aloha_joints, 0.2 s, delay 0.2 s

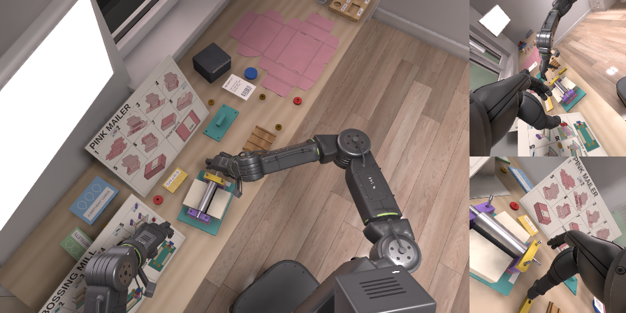R joints 80 35 -86 102 51 -67 46, 571 -71 131, 6 -11 -99, 91 42 0, 81, tips 12 -11 103, 20 89 104, 5 89 105, -8 34 55, -18 33 50. L joints 130 63 -113 106 128 -66 -31, 462 208 324, 0 0 -100, -35 94 0, 40, tips 12 -13 104, 20 -66 105, 6 -66 105, -8 -34 55, -18 -33 50. Torso joints 675. Base. Camera 266 156 1178, 28 -26 -92, -64 -77 2
[2.274, 1.093, -1.973, 1.856, 2.243, -1.143, -0.533, 0.50, 0.012, -0.013, 0.104, 0.020, -0.066, 0.105, 0.006, -0.066, 0.105, -0.008, -0.034, 0.055, -0.018, -0.033, 0.050, 1.403, 0.612, -1.500, 1.785, 0.886, -1.175, 0.802, 1.00, 0.012, -0.011, 0.103, 0.020, 0.089, 0.104, 0.005, 0.089, 0.105, -0.008, 0.034, 0.055, -0.018, 0.033, 0.050, 0.675, 0.000, 0.000, 0.000]

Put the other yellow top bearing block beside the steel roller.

[2.273, 1.092, -1.973, 1.854, 2.243, -1.143, -0.534, 0.49, 0.013, -0.012, 0.104, 0.020, -0.066, 0.105, 0.006, -0.066, 0.105, -0.008, -0.034, 0.055, -0.018, -0.033, 0.050, 1.270, 0.878, -1.519, 1.902, 0.826, -1.022, 0.895, 1.00, 0.012, -0.010, 0.103, 0.020, 0.089, 0.105, 0.005, 0.089, 0.105, -0.008, 0.034, 0.055, -0.018, 0.033, 0.049, 0.675, 0.000, 0.000, 0.000]
